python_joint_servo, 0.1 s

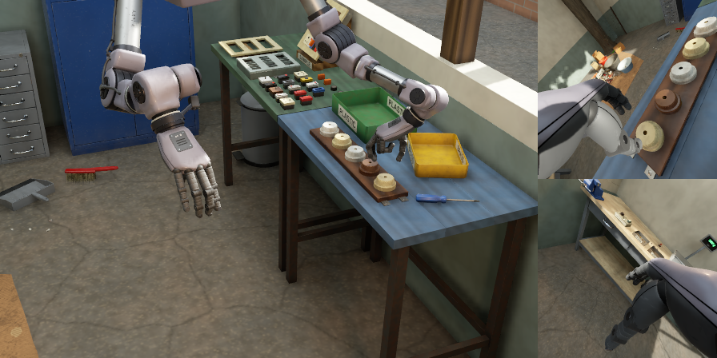R joints 25 25 93 25 -81 1, 593 -425 1120, 0 0 -100, 100 0 0, 96, tips 15 -12 123, 26 105 124, 5 106 125, -16 106 122, -40 102 103. L joints 26 12 54 34 -111 -141, 418 330 879, 0 -1 -100, 72 69 -1, 55, tips 15 -12 124, 24 -82 125, 5 -82 125, -11 -40 66, -27 -38 60. Torso joints 640. Base. Camera 1579 -1010 1820, -68 53 -50, 62 79 0
right.servo_j([0.442, 0.441, 1.618, 0.435, -1.408, 0.019])
right.gripper.move(0.096)
right.move_thumb(0.015, -0.012, 0.123)
right.move_index(0.026, 0.105, 0.124)
right.move_middle(0.005, 0.106, 0.125)
right.move_ring(-0.016, 0.106, 0.122)
right.move_little(-0.040, 0.102, 0.103)
left.servo_j([0.459, 0.211, 0.945, 0.599, -1.933, -2.460])
left.gripper.move(0.055)
left.move_thumb(0.015, -0.012, 0.124)
left.move_index(0.024, -0.082, 0.125)
left.move_middle(0.005, -0.082, 0.125)
left.move_ring(-0.011, -0.040, 0.066)
left.move_little(-0.027, -0.038, 0.060)
torso.move(0.640)
base.move(0.000, 0.000, 0.000)

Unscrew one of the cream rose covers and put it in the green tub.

right.servo_j([0.442, 0.442, 1.617, 0.438, -1.409, 0.020])
left.servo_j([0.481, 0.198, 0.898, 0.556, -1.922, -2.492])
